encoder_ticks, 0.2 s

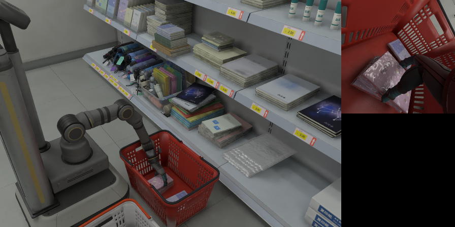R joints 3 82 -1 80 -67 41 146, 450 -136 61, -7 -3 -100, 1 -100 2, 81, tips 12 -9 104, 18 88 105, 3 87 105. Torso joints 10. Base. Camera -274 -1176 1378, 50 66 -56, 79 -61 0
2079,2985,2035,2957,1287,2518,3711,81,12,-9,104,18,88,105,3,87,105,10,0,0,2048

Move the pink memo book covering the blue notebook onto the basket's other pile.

2077,2999,2033,2944,1288,2517,3720,71,12,-6,105,18,86,105,3,86,105,10,0,0,2048
